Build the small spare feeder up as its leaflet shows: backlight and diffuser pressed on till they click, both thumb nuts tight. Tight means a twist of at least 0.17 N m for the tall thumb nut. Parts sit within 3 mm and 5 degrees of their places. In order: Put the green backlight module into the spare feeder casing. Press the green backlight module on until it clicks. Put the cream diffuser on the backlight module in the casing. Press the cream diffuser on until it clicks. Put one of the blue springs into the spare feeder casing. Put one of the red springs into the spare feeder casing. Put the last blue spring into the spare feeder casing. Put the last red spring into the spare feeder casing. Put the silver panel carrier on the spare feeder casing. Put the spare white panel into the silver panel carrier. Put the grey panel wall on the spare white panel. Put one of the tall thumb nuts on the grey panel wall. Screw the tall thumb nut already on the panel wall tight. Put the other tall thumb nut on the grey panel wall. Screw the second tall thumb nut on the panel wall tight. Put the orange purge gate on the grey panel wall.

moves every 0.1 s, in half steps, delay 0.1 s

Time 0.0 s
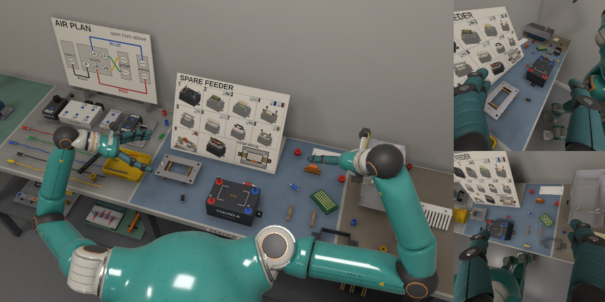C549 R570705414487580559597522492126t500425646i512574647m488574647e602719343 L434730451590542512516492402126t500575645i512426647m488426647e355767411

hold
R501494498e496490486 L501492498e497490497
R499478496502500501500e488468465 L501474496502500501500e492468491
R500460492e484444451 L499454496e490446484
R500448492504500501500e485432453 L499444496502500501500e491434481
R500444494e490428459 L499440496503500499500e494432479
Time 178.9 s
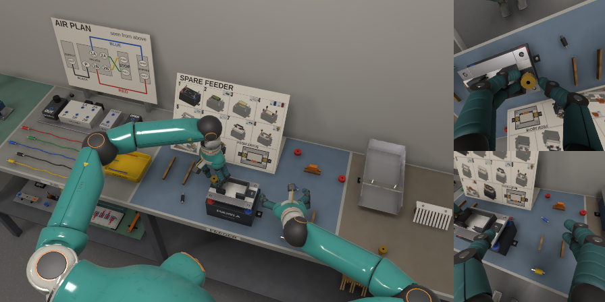C549 R538749419499557582600500502112t500434645i512564647m488564646e588698318 L484757444500600500413500550028t500523646i512478647m488478647e411697426

L499500497499418502500
L501500498502444501500
L500500500502470501500
L499500502500490500500
hold
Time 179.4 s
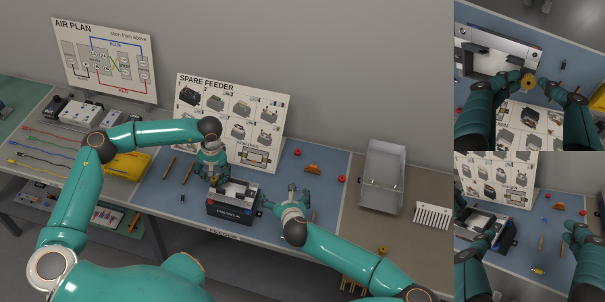C549 R538749419499557582600500502112t500434645i512564647m488564646e588698318 L484757443500600500400500506028t500523646i512478647m488478647e412696426

hold
Lt500495500i500505500m500505500
Lm500506500
Lt500495500i500505500m500506500
Lt500495500i500505500m500506500
Lt500499500i500505500m500501500
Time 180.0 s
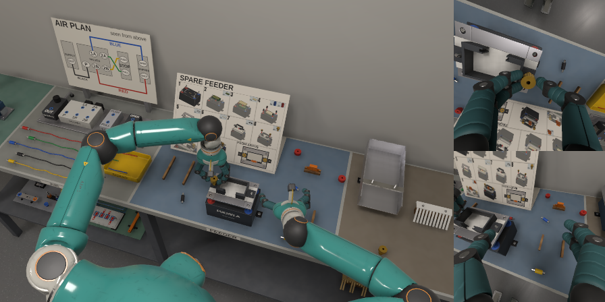C549 R538749419499557582600500502112t500434645i512564647m488564646e588698318 L484757443500600500400500506020t500519646i512482647m488482647e412696426

Li500506499m500501499
Lt500492497i500505498m500507497
Lt500486495i500508497m500512496
L498502499500504500500t500485494i500508496
L500500500500520500500
L500500500500540500500t500487495i500509497
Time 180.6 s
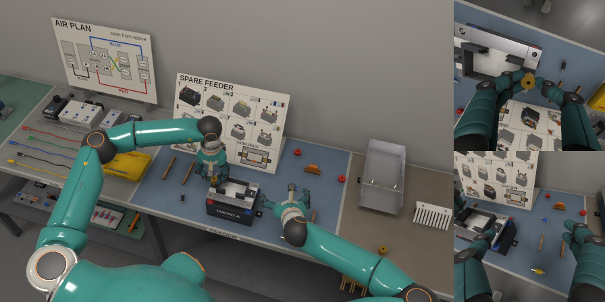C549 R538749419499557582600500502112t500434645i512564647m488564646e588698318 L484757443500600500401500513016t500517645i512484646m488484647e412696426

L500500500498568499500i500509497
L502500501498592499500
L501500503500604500500
L502500501501608498500
L502502501498606499500i500510496m500511496
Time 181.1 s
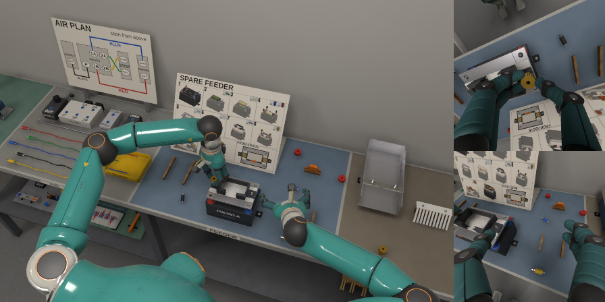C549 R538749419499557582600500502112t500434645i512564647m488564646e588698318 L484757444500600500442500581015t500517645i512484647m488484647e412698426

L502502501498606499500
L502500501500606500500t500486494i500511496m500512496
L502500501501606498500
L503500499500606500500
L503500499500608500500
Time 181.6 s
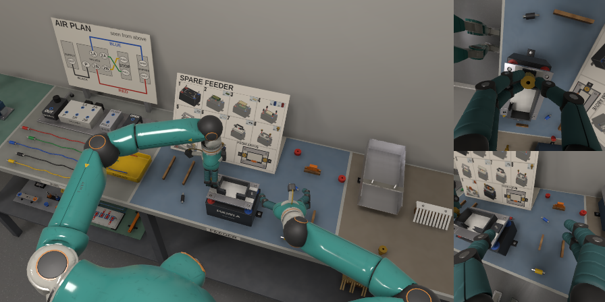C549 R538749419499557582600500502112t500434645i512564647m488564646e588698318 L485757444500600500536500593015t500517645i512485646m488484647e412700426

L503500499498606499500t500484493i500512495m500513495
L503500499498608499500t500483492i500513495m500515494
L501500498501606498500
L501500498501606498500t500483493
L501500498498606499500t500488496i500509497m500511497
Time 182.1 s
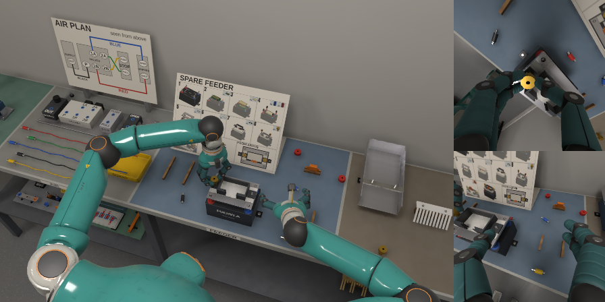C549 R538749419499557582600500502112t500434645i512564647m488564646e588698318 L485757443500600500595500531015t500516645i512485646m488484647e412702426

L501500498498608499500t500487495i500510496m500511496
L499502497500608500500m500512495
L499502497501606498500t500488495i500509497m500511496
L499502497498606499500
L499502497498606499500
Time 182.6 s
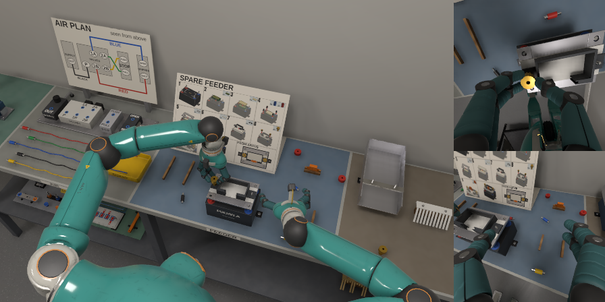C549 R538749419499557582600500502112t500434645i512564647m488564646e588698318 L485757443500600500578500438015t500517645i512484646m488484647e412703427

L499502497500608500500t500486494i500511496m500512496
L498500499500608500500t500485493i500512495m500513495
L498500499500608500500t500483493i500514495m500515495
L498500499498606499500
L497500501498606499500t500488496i500509497m500511497
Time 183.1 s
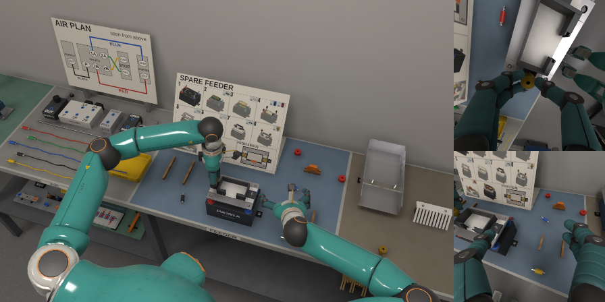C549 R538749419499557582600500502112t500434645i512564647m488564646e588698318 L485757443500600500490500400015t500516645i512485646m488484647e412704427

L497502501498606499500t500486494i500511496m500512495
L497502501499606497500t500484494i500512496m500513495
L500502500498604499500t500482492i500514495
L500502500500584500500
L500502500500556500500m500513495
